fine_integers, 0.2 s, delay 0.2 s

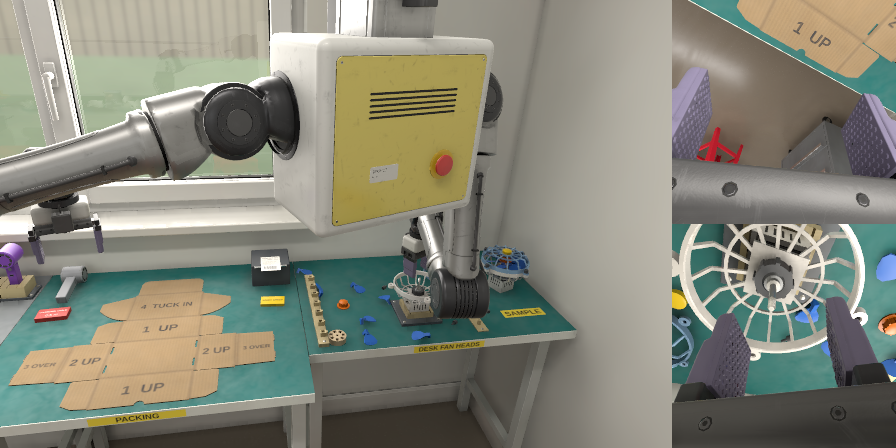R 228 -331 914, 0 0 -100, -12 99 0, 55. L 360 480 1099, 0 0 -100, 0 -100 0, 94. Base. Camera -605 426 1540, 79 -46 -41, -49 -87 3
22765,-33137,91354,-1876,31355,-77,5537,36007,47959,109943,31414,4,0,9400,0,0,0

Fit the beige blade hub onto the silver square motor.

22785,-29579,91899,-11049,29426,15,6167,35988,47939,109945,31417,3,1,9400,-10,-19,0
